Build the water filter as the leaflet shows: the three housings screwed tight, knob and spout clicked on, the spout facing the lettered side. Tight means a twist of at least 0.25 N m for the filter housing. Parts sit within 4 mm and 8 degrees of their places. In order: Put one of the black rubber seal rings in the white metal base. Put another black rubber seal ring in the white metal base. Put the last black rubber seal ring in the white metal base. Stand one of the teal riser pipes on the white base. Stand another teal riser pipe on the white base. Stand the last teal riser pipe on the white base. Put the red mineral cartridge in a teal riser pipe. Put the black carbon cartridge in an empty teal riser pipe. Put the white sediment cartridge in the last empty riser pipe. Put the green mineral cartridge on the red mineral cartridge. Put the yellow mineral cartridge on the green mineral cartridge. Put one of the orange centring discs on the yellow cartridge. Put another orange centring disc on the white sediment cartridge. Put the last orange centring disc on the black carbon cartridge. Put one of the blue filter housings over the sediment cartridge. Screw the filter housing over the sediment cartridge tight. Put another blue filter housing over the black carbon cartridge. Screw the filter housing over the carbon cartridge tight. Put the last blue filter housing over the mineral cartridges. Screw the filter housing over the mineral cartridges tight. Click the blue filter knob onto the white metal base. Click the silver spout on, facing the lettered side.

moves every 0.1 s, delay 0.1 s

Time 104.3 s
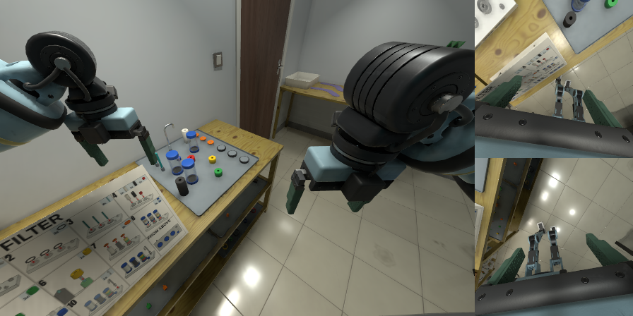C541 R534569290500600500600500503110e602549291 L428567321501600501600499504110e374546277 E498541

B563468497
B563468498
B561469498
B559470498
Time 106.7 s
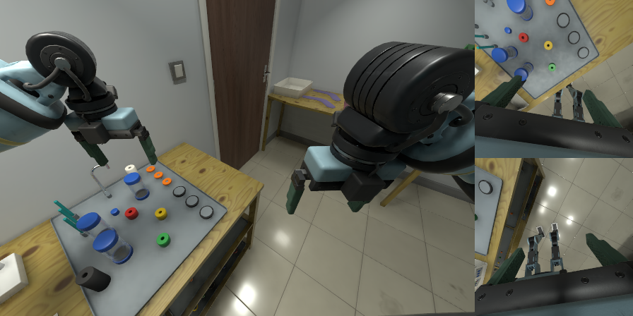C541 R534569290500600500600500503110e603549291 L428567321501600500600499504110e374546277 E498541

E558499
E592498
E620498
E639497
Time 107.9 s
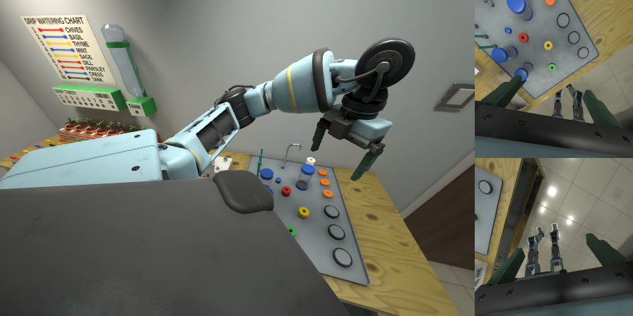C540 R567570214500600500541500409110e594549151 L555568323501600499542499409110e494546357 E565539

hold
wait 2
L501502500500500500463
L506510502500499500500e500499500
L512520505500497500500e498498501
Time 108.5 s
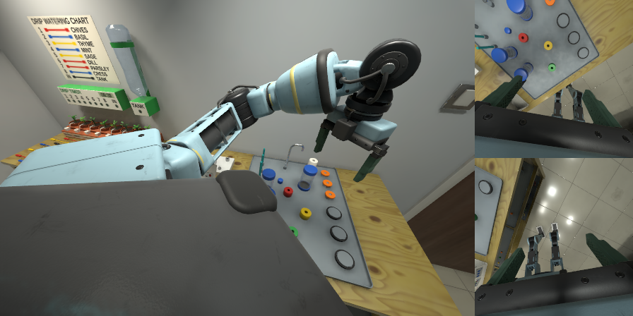C540 R567570213500600500540500408110e593549150 L557568323501600499541499409101e495546357 E566539

L517530508500496500500e499496500
L521538509500495500500e502495499
L524541510500495500500e507502497
L525542510500495500500
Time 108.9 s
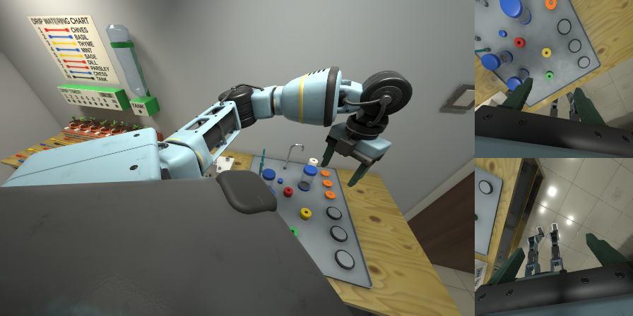C540 R567570213500600500540500408110e593549150 L565582326500600499547499412073e495544357 E566539

L525542510500495499500
L525543510500494499500
L525543510501494500500
L525542510501495500500
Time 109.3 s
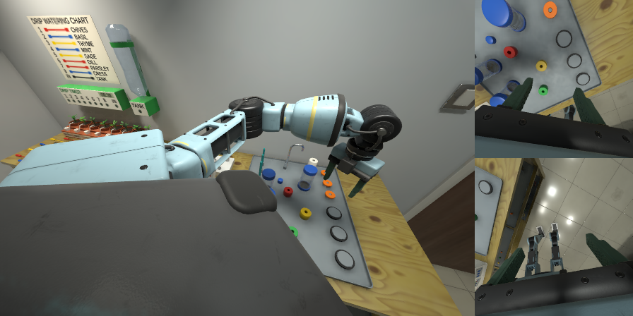C540 R567569213500600500540500408110e593549150 L576601331500600499555499416073e501551354 E566539

L525543509500495499500
L525542510500495499500
L524543509501495500500
L522542508501494500500
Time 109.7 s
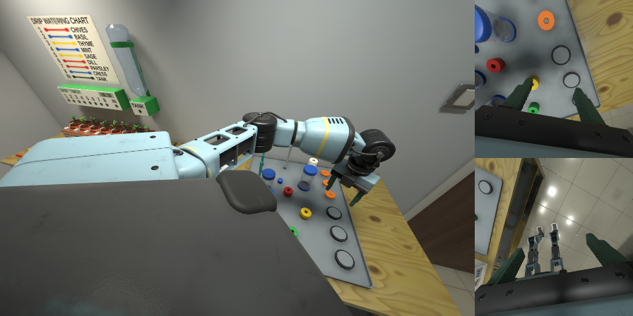C540 R567569213500600500540500408110e593549150 L586619335500600499561500421073e509559348 E566539

L519539507500495499500
L515535506500496499500
L509528503500497499500
L505521501
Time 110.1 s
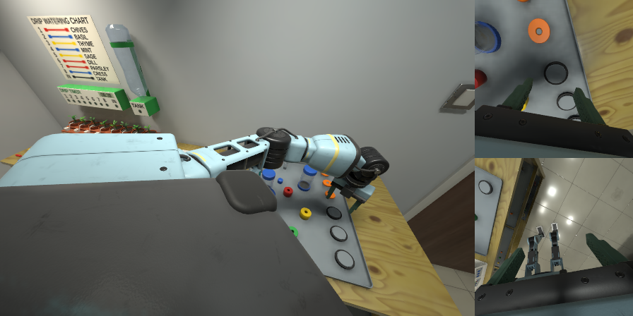C540 R567569213500600500540500408110e593549150 L594636338500600499567500425073e517567339 E566539

L502511500
hold
hold
L500500500500499500500
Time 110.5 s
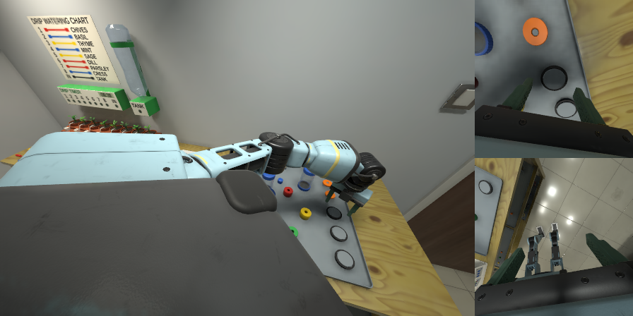C540 R567569213500600500540500408110e593549150 L594640338500600500567499426073e519569337 E566539

hold
hold
L500513500
L501525500
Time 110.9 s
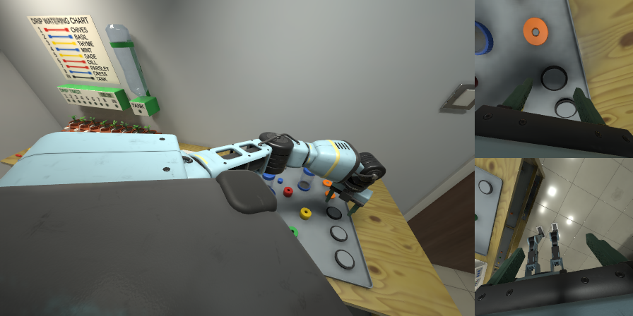C540 R567569213500600500540500408110e593549150 L595640338500600499568499426073e519569337 E566539

L500526500
L501518500501501500500
L500510500
L500503499500500500500
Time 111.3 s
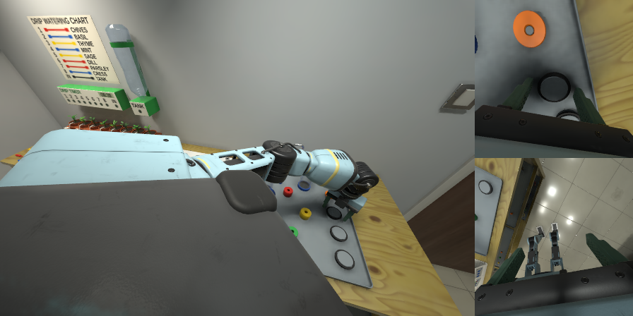C540 R567569213500600500540500408110e593549150 L595650338500600500567500426073e520574333 E566539

L500500500
L500500500500500500479
hold
hold
hold
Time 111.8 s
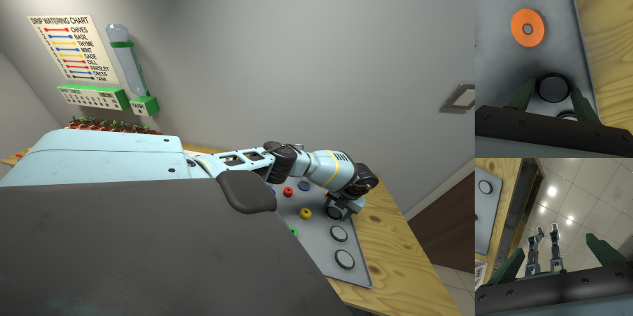C540 R567569213500600500540500408110e593549150 L595650338500600500567500426057e521574333 E566539

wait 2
L500497500
L500493500
L500486500
L500477500
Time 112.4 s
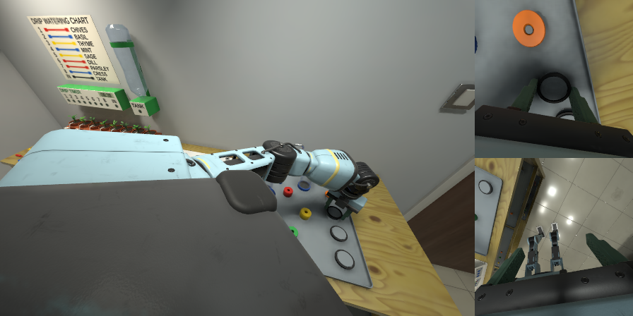C540 R567569213500600500540500408110e593549150 L595649338500600500567500426057e520574333 E566539

L499464500500498500500
L497454501500496500500
L490454504500493501500
L480459509499490501500
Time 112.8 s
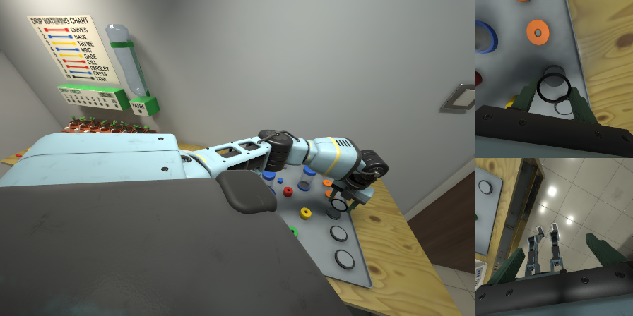C540 R567569213500600500540500408110e593549150 L594634338501600500569500428057e518567339 E566539

L469467515499488500500
L461474519500487500500
L455483521500486500500
L453488522499487500500
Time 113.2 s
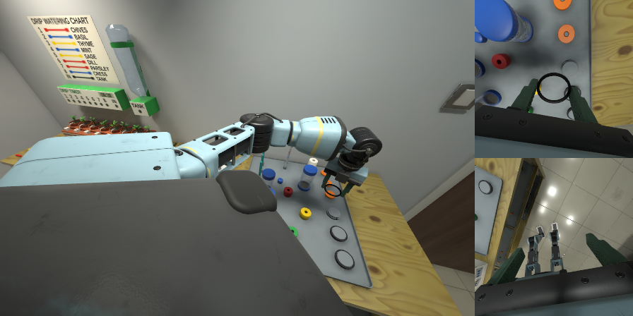C540 R567569213500600500540500408110e593549150 L582619344500600501581500441057e505560351 E566539

L452493522499487501500
L452497523500487501500
L451499523500487500500
L451500523499487500500e451493511
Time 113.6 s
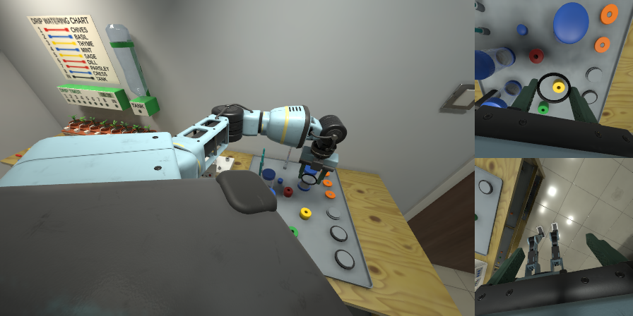C540 R567569213500600500540500408110e593549150 L561615354500600501591500458057e484558360 E566539

L452502523499487500500
L452502523500487501500
L451503522500487501500
L452502522500487500500
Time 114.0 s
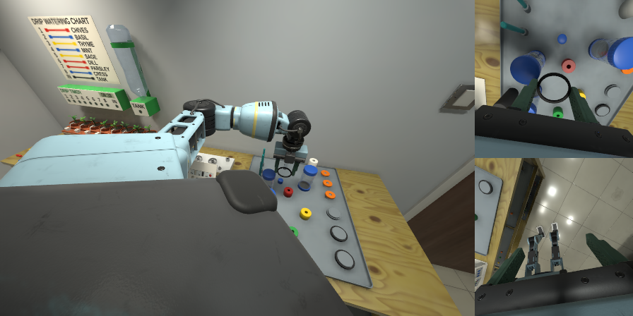C540 R567570213500600500540500408110e593549150 L540616365500600500597500477057e463556364 E566539

L452502523500487500500
L452502523500487500500
L452503523500487500500
L452502523500487500500
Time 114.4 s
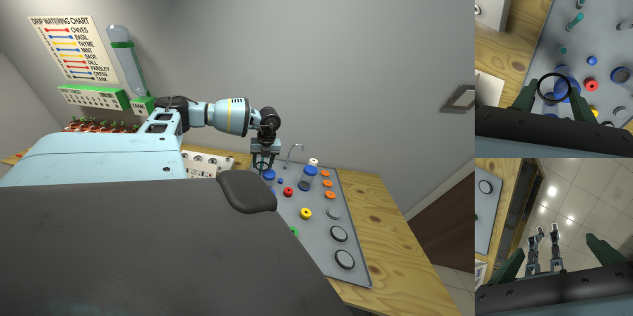C540 R567570213500600500540500408110e593549150 L519617375500600500600500497057e443552362 E566539

L452502523500487501500
L452502523500487500500
L451503522500487500500
L452502522500487500500e470494485
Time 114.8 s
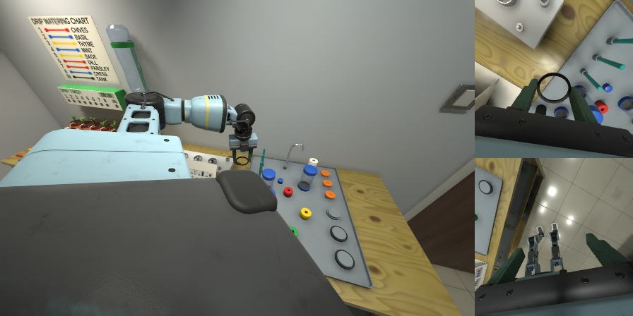C540 R567570213500600500540500408110e593549150 L498618385500600500599500517057e427548357 E566539

L452502523500487500500
L452502523500487500500
L452502523500487501500
L452502523500487501500
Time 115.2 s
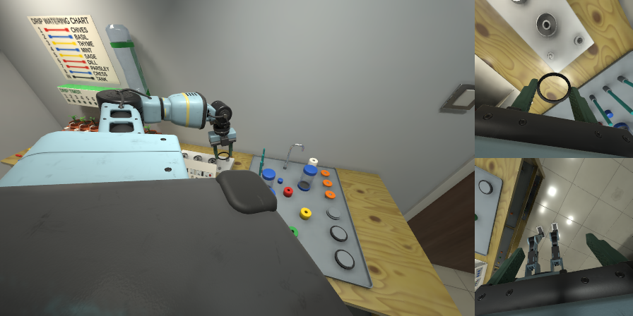C540 R567569213500600500540500408110e593549150 L476618395501600500593499536057e415545351 E566539

L452503523500487500500
L452503522500487500500e488500491
L452502522500487500500
L452503523501487500500
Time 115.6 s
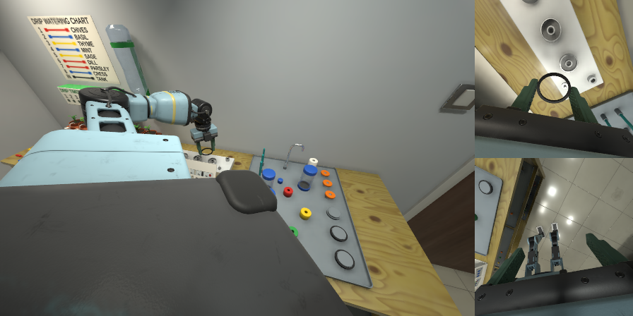C540 R567570213500600500540500408110e593549150 L455619405500600500584500554057e409543347 E566539

L452506523501487500500
L453509523500487500500
L454514522500487501500
L457519521500487501500
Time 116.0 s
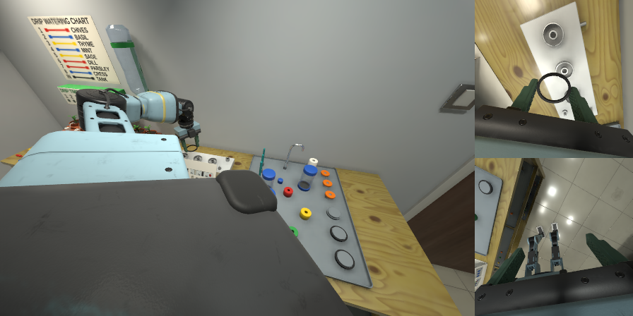C540 R567570213500600500540500408110e593549150 L434622416501600500572499570057e409544346 E566539

L465524517500488500500
L474527513501490500500
L485526508501493501500
L493521504501495501500
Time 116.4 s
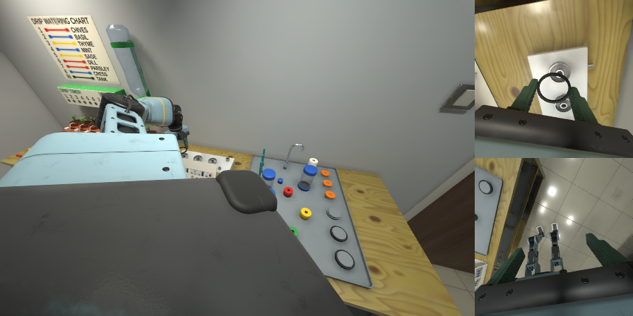C540 R567570213500600500540500408110e593549150 L418632423501600500558500582057e416549351 E566539

L497511501
L499503500500499500500
hold
hold
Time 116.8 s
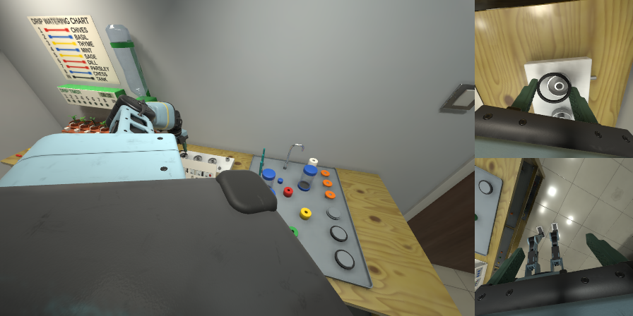C540 R567570213500600500540500408110e593549150 L416638424500600501554499584057e419551354 E566539

L505504503
L508507507500500499500
L506507506
L502506503
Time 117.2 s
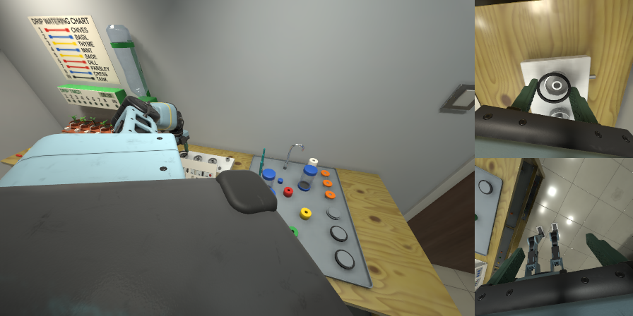C540 R567570213500600500540500408110e593549150 L418639426501600500554499584057e423552355 E566539

L499506500
L499506500
L500506500
L501507500
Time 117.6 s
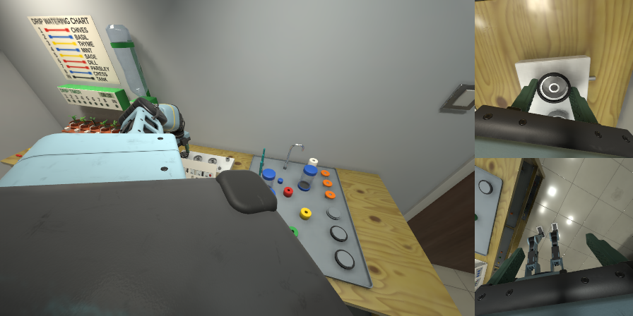C540 R567570213500600500540500408110e593549150 L418642426501600501554499584057e426554357 E566539

L500506500
L500504500
L500502500
hold
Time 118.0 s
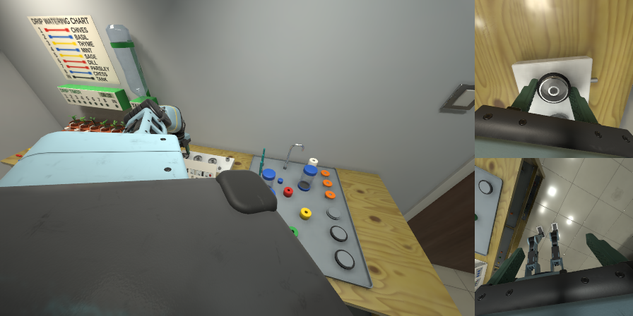C540 R567570213500600500540500408110e593549150 L418645426501600501554499584057e428555358 E566539

hold
L500500500500500500511
hold
hold
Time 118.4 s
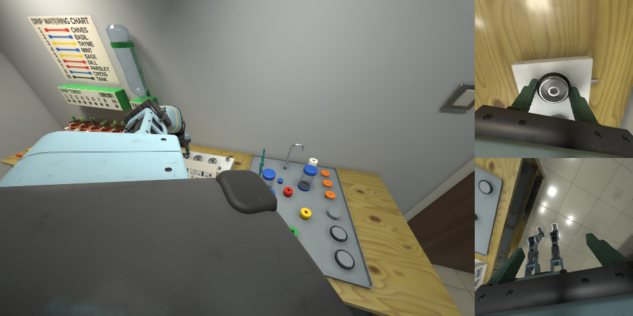C540 R567570213500600500540500408110e593549150 L418645426501600501554499584063e428555358 E566539

hold
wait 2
L500488499
Re500500501 L502475498499500500506e480485492
L510470492499501500500
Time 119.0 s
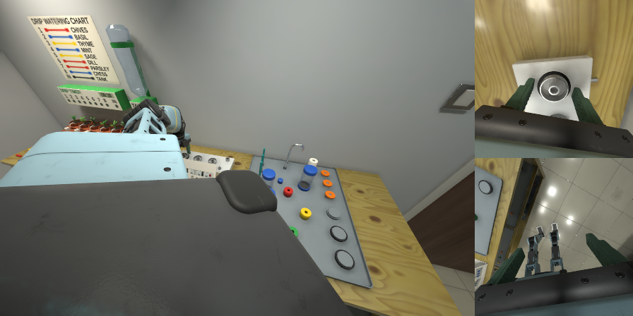C540 R567570213500600500540500408110e593549150 L418643426501600500554499584068e426554357 E566539

L522471486500502500500
L534476481501502500500
L542483475500503500500
L546489472500503500500
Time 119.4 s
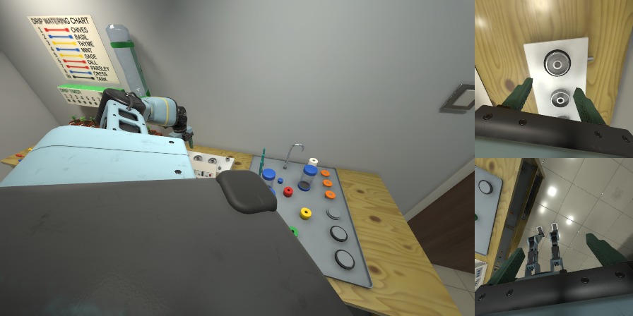C540 R567569213500600500540500408110e593549150 L427631420501600500556499583074e415545351 E566539

L547492470500503500500
L547493470499503499500e495495496
L546493471499503499500e498498498
L546493471500503500500e502499501
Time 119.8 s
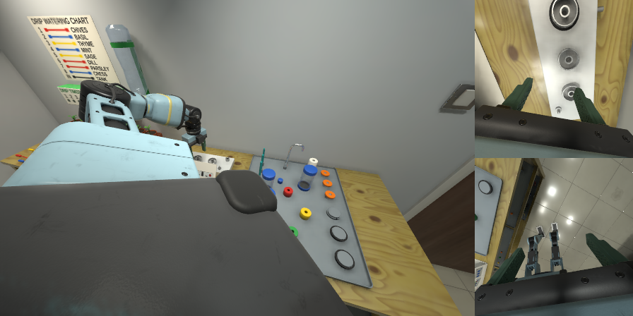C540 R567570213500600500540500408110e593549150 L447626408500600501559499580074e410540347 E566539

L546493470499503500500e504501503
L547492471499503499500
L546492471
L546493471500502500500
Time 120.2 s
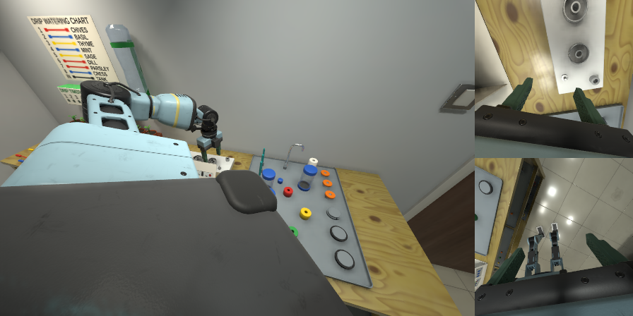C540 R567569213500600500540500408110e593549150 L468623395501600500563499578074e412540348 E566539

L546493471500503500500
L546493471500503500500
L546493471500503500500
L546493471499503500500
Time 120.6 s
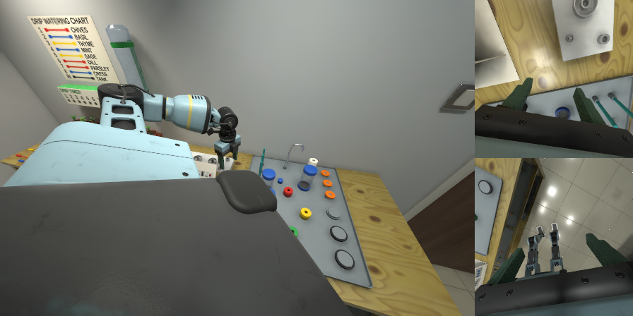C540 R567570213500600500540500408110e593549150 L488620382500600501566499575074e419542353 E566539

L547492471499503500500
L547492471500503500500
L546493471500503500500
L546493472500503500500
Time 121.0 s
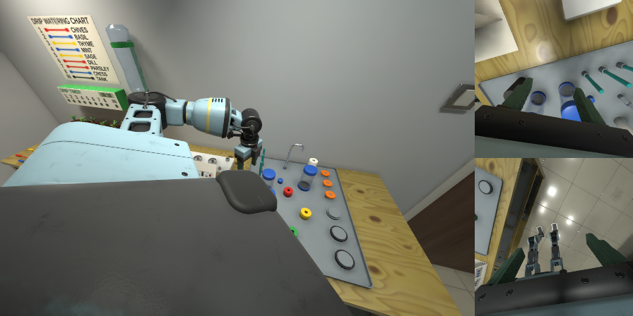C540 R567570213500600500540500408110e593549150 L508616369500600500569500572074e432549359 E566539

L546492472500503499500e543514509
L546492471500503499500e545510507
L546492471500503500500e549511504
L546493471500503500500
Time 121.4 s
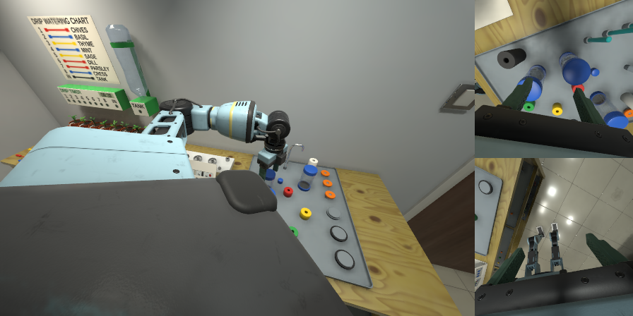C540 R567569213500600500540500408110e593549150 L528613356501600500572500569074e451556364 E566539

L546494471500503500500
L542499473500502500500
L536503477500502500500
L525509484
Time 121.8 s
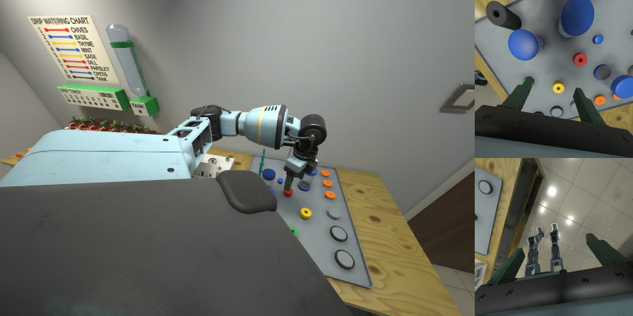C540 R567570213500600500540500408110e593549150 L548611343500600500575500566074e473561363 E566539

L515513491500501499500
L506510496
hold
hold
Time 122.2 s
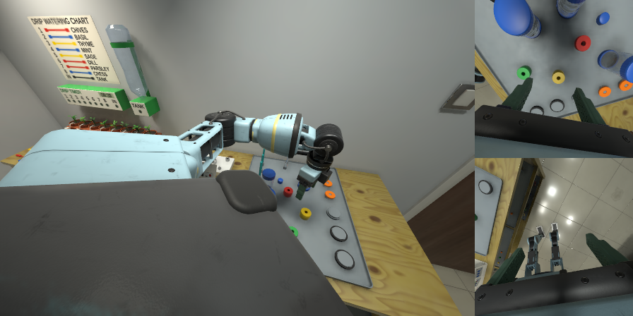C540 R567570213500600500540500408110e593549150 L555615338500600499576500565074e481564360 E566539

L504499498500502500500
L509499495500504500500
L519506489500507500500
L529516482500511500500
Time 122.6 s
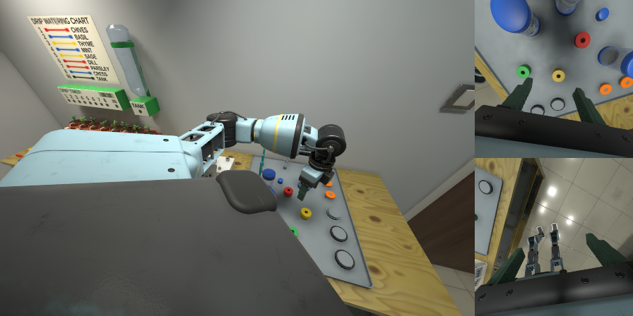C540 R567570213500600500540500408110e593549150 L557615337501600499578500563074e483564360 E566539

L535522477500514501500
L539523476501515500500
L540524475500516500500
L538526476500515500500
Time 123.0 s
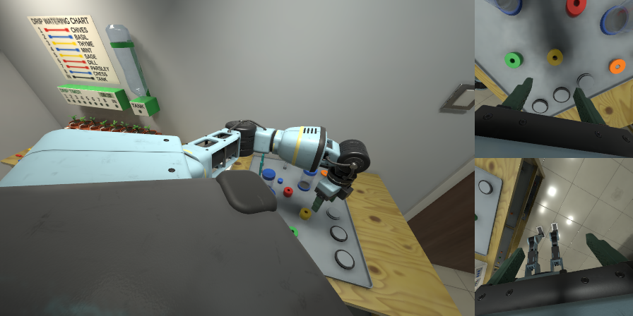C540 R567570213500600500540500408110e593549150 L572623328500600499589500547074e498568352 E566539

L533527479500514499500
L527526483500512499500
L518523489500509499500
L510520495501506500500
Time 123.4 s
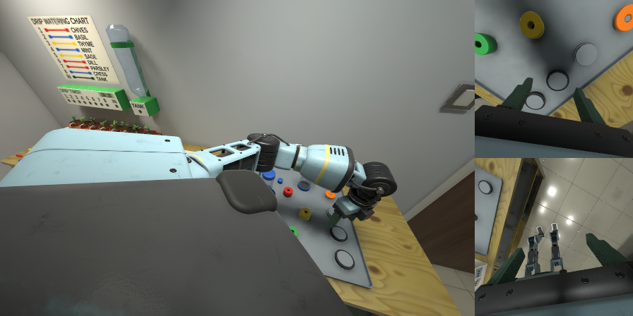C540 R567570213500600500540500408110e593549150 L586635319499600499596501527074e513573341 E566539

L504512499501503500500
L501503499
hold
hold
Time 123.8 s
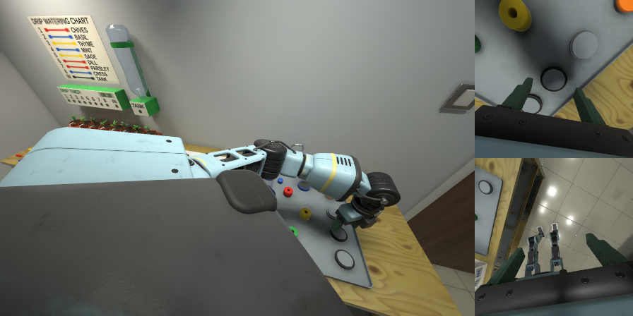C540 R567570213500600500540500408110e593549150 L589640317499600500598501521074e515575338 E566539

L500513500
L500525500499500499500
L500526500
L500518501
